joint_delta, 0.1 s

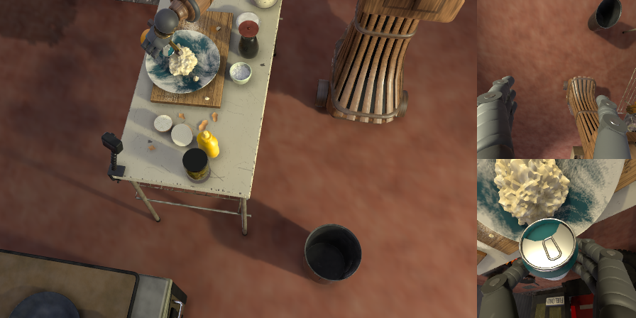R joints 14 75 60 46 -97 -3, 351 -857 861, -23 -34 -91, 87 -49 -4, 59, tips 0 -45 145, 23 29 147, 0 32 147, -23 29 147. L joints -3 147 115 -37 67 -75, 435 371 1085, 0 0 -100, 0 -100 0, 126, tips 0 76 145, 23 -74 147, 0 -74 147, -23 -74 147. Torso joints 620. Camera 1325 -370 2317, -37 -8 -93, -16 99 -2

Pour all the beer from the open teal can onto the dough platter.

R471502535476504514485t500513499i500493499m500492499r500493499 L500500501500500500500
